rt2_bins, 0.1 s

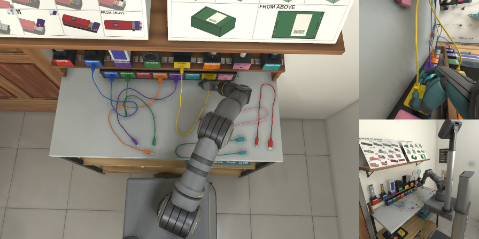R 606 -114 30, 71 2 -70, -3 100 0, 9, tips 15 24 90, 18 53 92, 6 38 51. Base. Camera 86 -4 1145, 29 1 -96, 2 -100 0

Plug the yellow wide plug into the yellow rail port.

0 128 128 128 128 128 128 203 127 124 128 127 132 128 128 127 130 128 128 128
